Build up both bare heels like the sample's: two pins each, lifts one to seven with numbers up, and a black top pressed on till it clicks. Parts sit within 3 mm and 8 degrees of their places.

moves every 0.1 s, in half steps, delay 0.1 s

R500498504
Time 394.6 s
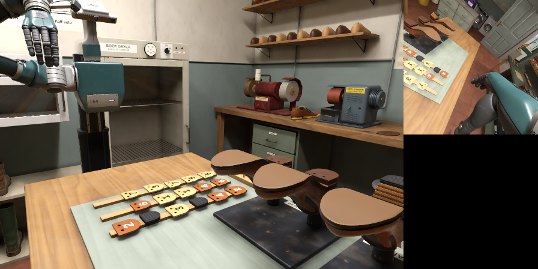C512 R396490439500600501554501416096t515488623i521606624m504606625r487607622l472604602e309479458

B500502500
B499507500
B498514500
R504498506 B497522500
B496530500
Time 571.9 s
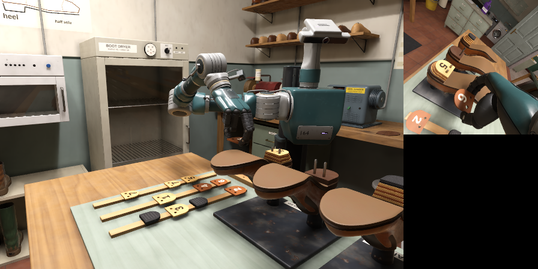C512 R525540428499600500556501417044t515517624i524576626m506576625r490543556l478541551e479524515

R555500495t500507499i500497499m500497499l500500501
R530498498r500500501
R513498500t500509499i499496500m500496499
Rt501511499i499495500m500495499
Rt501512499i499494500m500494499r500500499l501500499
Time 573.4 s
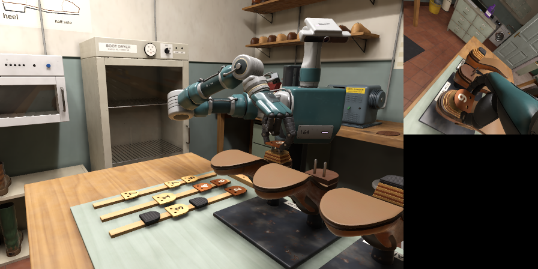C512 R549542426500600500557500418044t515517624i524576625m506576625r490542558l479541553e480525497

R503508503t500509499i500495500m500495499
R501510503t500508499i500496500
R502510501
Rt500507499m500496499
Ri500497499r500499501l501500501
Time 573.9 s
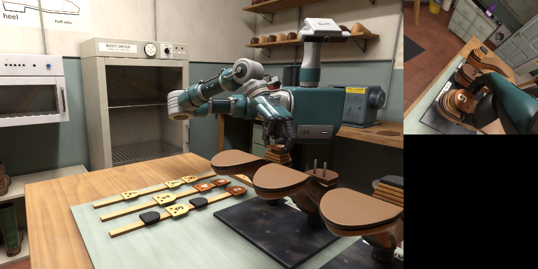C512 R549544426500600500557500418044t515517624i524576626m506576625r490543557l478542551e480525498

Rt500506499m500497499r500499502l501499502
hold
R503500503t501509499i500496500m500496499
R503508503t501512499i499495500m500494499r500500499
R504514501498500499500t501514498i499494499m500493498l500501499
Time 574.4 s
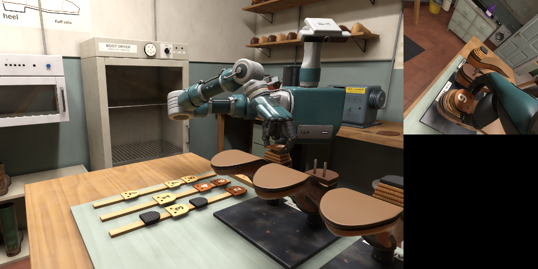C512 R549545426500600500557500418044t515516624i524576626m506575625r490542559l479541553e480525498

R502510501t501512498m500494498r499501498l500501498
Rt500510499i500495499m500495499
Rt500507500i500497500m500497500
Rt500508499m500496499
hold
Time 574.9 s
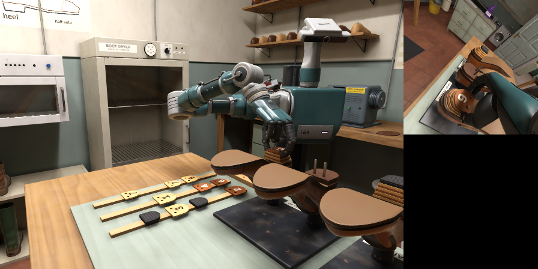C512 R549546426500600499557499418044t515516625i524576626m506576625r489543557l478541551e480525499

Rl500500501
Rt500505500i500498500m500498500
Rt500501500i500499500m500499500l501500500
Rt500499500i500501500m500501500l500500499
Rt500499500i500502500m500502500
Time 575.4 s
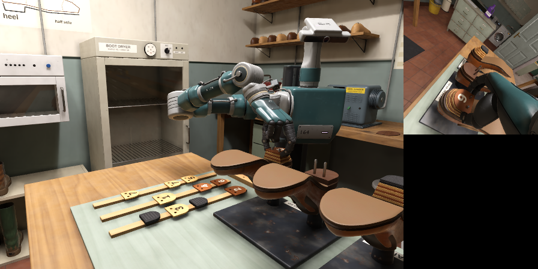C512 R549546426500600499557499418045t515516625i524576626m506576625r489543557l478542552e480525499

Rt500498500i500503500m500502500
Rt500497500i500503500m500503500
Rt500496500i500504500m500504500l501500501
Rt500498500r501498503l501498503
Rr500499503l501499502
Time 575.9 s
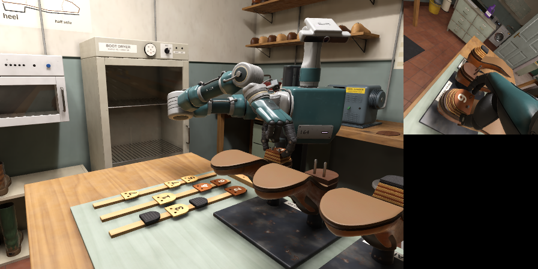C512 R549546426500600499557500418054t515512625i524581626m506581625r489543557l478541552e480525499

Rr500498507l501499505
R500492500r500499505l501499504
R492474497r500499505
R474462497t500501500l500500502
R444466503r500500502l500500502
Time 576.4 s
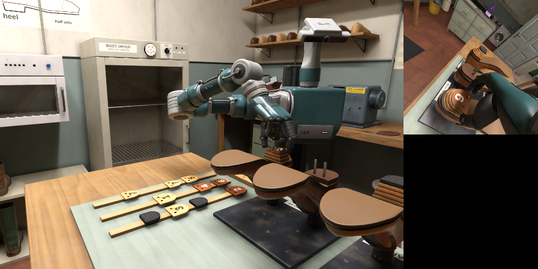C512 R548543426500600499558500418055t515512625i524582626m506582625r490540565l479539557e480525499

R417478512
R399490520i500499500
R394498523499502502500e497500582
R394504523e500502570
R394510521e503502561
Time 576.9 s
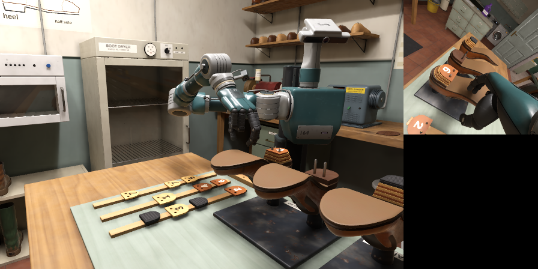C512 R523540429500600499557499418054t515512625i524581626m506582625r490540566l479539559e479524514

R392516520e505500555
R393524518e506500547
R396530517e505500534
R399536514
R400542512
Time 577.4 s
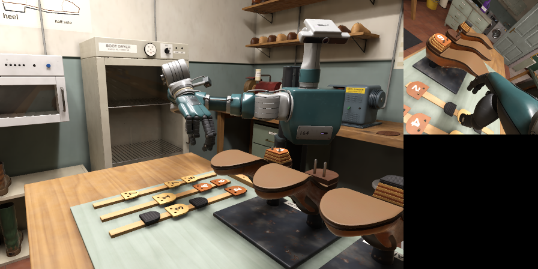C512 R495546434500600500557499418054t515512625i524581626m506582625r490540566l479539559e480524528

R400546512
R402546511
R402546511
R402546511
R400546510
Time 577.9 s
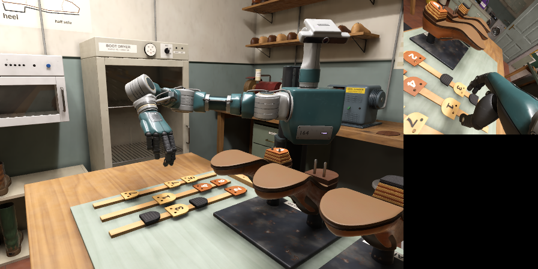C512 R468558437501600499557499418054t515512625i524581626m506582625r490540566l479539559e480524529

R402546511
R409552511501500503500
R429560508
R453562506
R477556504
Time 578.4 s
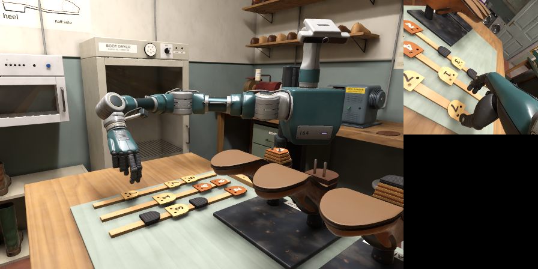C512 R444573439500600500557500418054t515512625i524581626m506582625r490540566l479539559e479525520

R493540502
R502518501
hold
R503498503
hold
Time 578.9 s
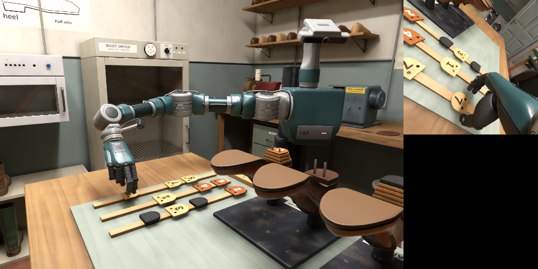C512 R442580439500600500557500418054t515512625i524581626m506582625r490540566l479539559e479526518

R504504501
R504520500
R504530500
R502526501
R502516501
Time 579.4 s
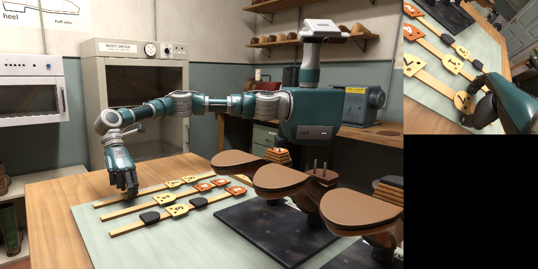C512 R442585439500600500557500418054t515512625i524581626m506582625r490540566l479539559e479526518

hold
hold
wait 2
Rt500501500i500498500m500498500
R503498503t500505500i500495500m500495500
Ri500495500m500495500
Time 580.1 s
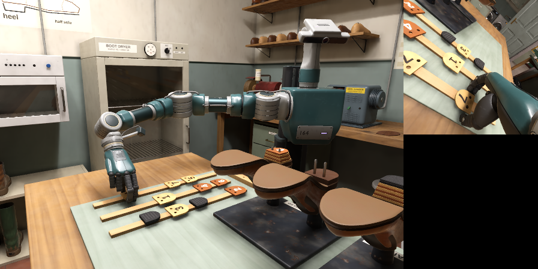C512 R442586439500600500557500418052t515513625i524580626m506581625r490540566l479539559e479526517

Rt500504500i500495500m500495500
Ri500498500m500499500
Rt501507499i499496499m500497499r500500499l500500499
Rt501513498i499494499m500495499r500500497l501500497
Rt501515497i499493498m500494498
Rt501515497i499491498m500493498r500500497l501501497
